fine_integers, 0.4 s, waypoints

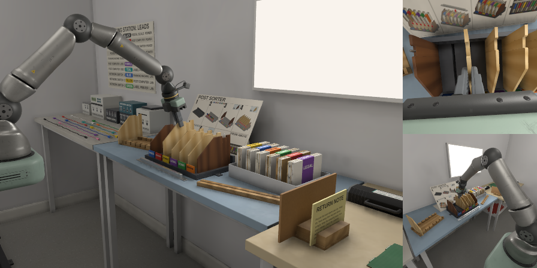R 690 -94 968, 33 1 -94, 4 -100 0, 5. Base. Camera -130 -1314 1238, 60 78 -21, 79 -61 0
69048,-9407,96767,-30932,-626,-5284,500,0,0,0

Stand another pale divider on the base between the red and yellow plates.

69049,-9406,96467,-30937,-622,-5277,1,1,51,0
